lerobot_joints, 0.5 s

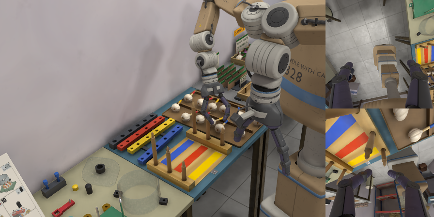R joints 64 108 -115 134 -32 -3 -60, 124 -366 152, 12 43 -90, -95 32 2, 36, tips 0 -26 146, 0 27 146. L joints 133 0 -117 80 -72 46 -102, 399 93 430, 0 0 -100, 0 -100 0, 126, tips 0 75 146, 0 -74 147. Torso joints 634. Base. Camera 917 537 994, -43 -72 -54, -82 56 -8
{"right_j1.pos": 64.1, "right_j2.pos": 107.8, "right_j3.pos": -115.4, "right_j4.pos": 134.3, "right_j5.pos": -31.7, "right_j6.pos": -2.7, "right_j7.pos": -60.5, "right_grip.pos": 29, "right_thumb_x.pos": 0.0, "right_thumb_y.pos": -26.4, "right_thumb_z.pos": 145.9, "right_index_x.pos": 0.0, "right_index_y.pos": 26.7, "right_index_z.pos": 145.9, "left_j1.pos": 132.9, "left_j2.pos": -0.1, "left_j3.pos": -116.7, "left_j4.pos": 80.3, "left_j5.pos": -72.0, "left_j6.pos": 46.4, "left_j7.pos": -102.4, "left_grip.pos": 100, "left_thumb_x.pos": 0.0, "left_thumb_y.pos": 74.6, "left_thumb_z.pos": 146.0, "left_index_x.pos": 0.0, "left_index_y.pos": -74.0, "left_index_z.pos": 146.6, "t1.pos": 634.3, "forward.pos": 0.0, "left.pos": 0.0, "turn_left.pos": 0.0}

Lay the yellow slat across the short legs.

{"right_j1.pos": 65.9, "right_j2.pos": 103.4, "right_j3.pos": -94.2, "right_j4.pos": 118.3, "right_j5.pos": -52.1, "right_j6.pos": 4.6, "right_j7.pos": -35.0, "right_grip.pos": 31, "right_thumb_x.pos": 0.0, "right_thumb_y.pos": -28.4, "right_thumb_z.pos": 145.8, "right_index_x.pos": 0.0, "right_index_y.pos": 27.6, "right_index_z.pos": 146.8, "left_j1.pos": 132.9, "left_j2.pos": -0.2, "left_j3.pos": -116.7, "left_j4.pos": 80.2, "left_j5.pos": -72.0, "left_j6.pos": 46.4, "left_j7.pos": -102.4, "left_grip.pos": 100, "left_thumb_x.pos": 0.0, "left_thumb_y.pos": 74.6, "left_thumb_z.pos": 146.0, "left_index_x.pos": 0.0, "left_index_y.pos": -74.0, "left_index_z.pos": 146.6, "t1.pos": 634.4, "forward.pos": 0.0, "left.pos": 0.0, "turn_left.pos": 0.0}
